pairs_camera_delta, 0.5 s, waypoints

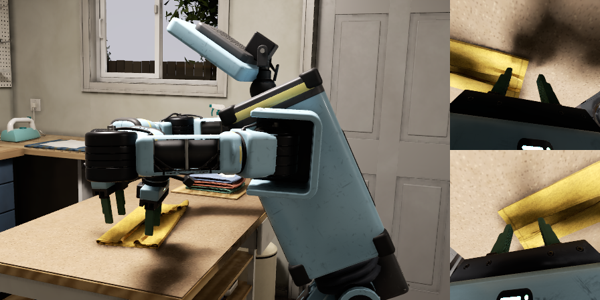R -304 180 1281, 8 97 22, 33 -24 91, 53. L -191 200 1218, -10 96 26, -14 25 -96, 52. Base. Camera 1291, 3 -99 -15

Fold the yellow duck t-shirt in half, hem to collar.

R: position x=-16 y=+32 z=-26 rotation rx=+0.1 ry=-11.9 rz=-2.3 | L: position x=-6 y=+21 z=+13 rotation rx=+0.2 ry=-0.2 rz=+0.2
